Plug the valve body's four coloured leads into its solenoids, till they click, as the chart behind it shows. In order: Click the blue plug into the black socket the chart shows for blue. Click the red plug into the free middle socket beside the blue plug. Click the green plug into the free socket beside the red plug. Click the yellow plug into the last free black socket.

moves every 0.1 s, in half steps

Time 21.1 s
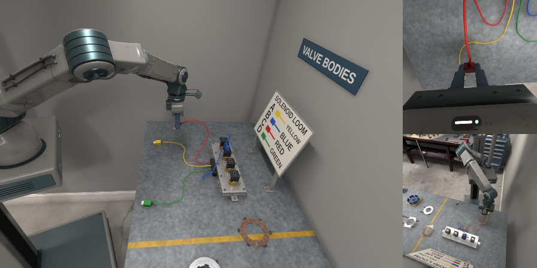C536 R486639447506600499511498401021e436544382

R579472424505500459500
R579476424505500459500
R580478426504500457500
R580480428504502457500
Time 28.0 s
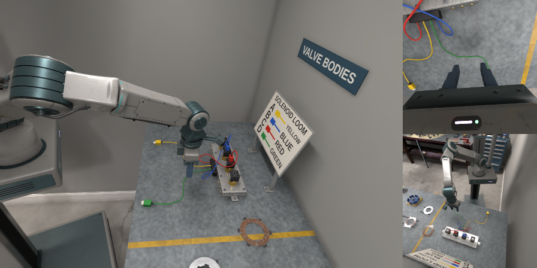C536 R498644386493600504505504400044e429550349

R448520454495500541500
R449522456495502541500
R450524458495502541500e521552489
R449526461495500541500e521556489
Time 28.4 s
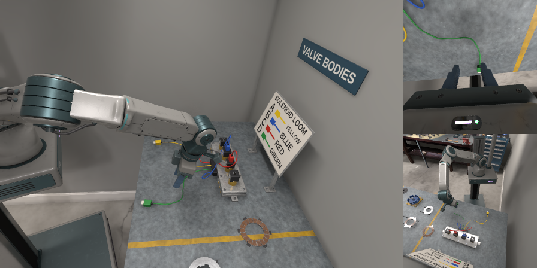C536 R487648378465594502503503400044e432558347

R450530462495500541500
R452534468495500541500
R452536474495502541500
R457540481496500532500
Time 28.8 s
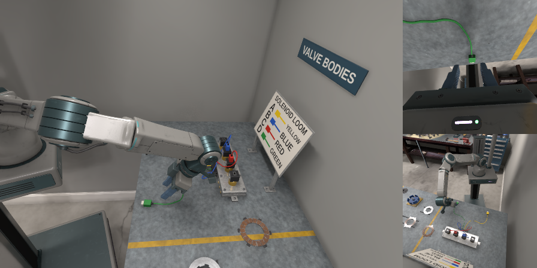C536 R478654371440580499502501400044e436569347

R466538486497500523500
R481522495498500512500
R493508499
hold
hold
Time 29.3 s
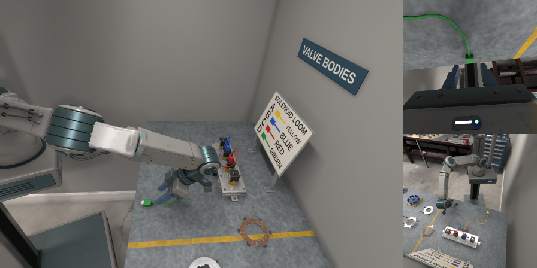C536 R474658370434576499502500400044e438574347

R496504502
R478524500500504506500
R461544499501506513500
R454550500501506513500
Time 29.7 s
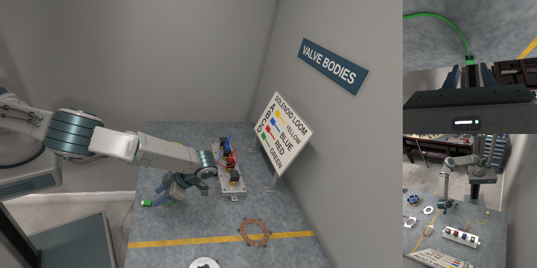C536 R470663370431573500500500400044e438577346

R461540501499504507500
R470528502
R480520500
R489512500
